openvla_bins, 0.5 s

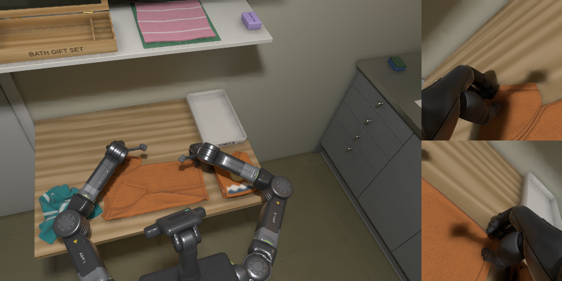R -73 95 1507, -10 62 78, -31 -76 57, 29, tips 15 26 124, 21 69 125, 4 70 125, -13 67 122, -28 69 109. L -390 81 1482, -9 61 79, 31 77 -56, 15, tips 15 -34 123, 21 -63 124, 4 -66 125, -13 -63 122, -28 -64 109. Base. Camera 1244, 9 -63 -77

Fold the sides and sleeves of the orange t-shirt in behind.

128 129 129 128 128 128 18 128 134 127 128 124 127 128 125 127 128 125 128 128 125 128 128 128 128 128 128 128 93 128 135 129 128 124 128 128 126 128 128 124 128 128 124 128 128 128 128
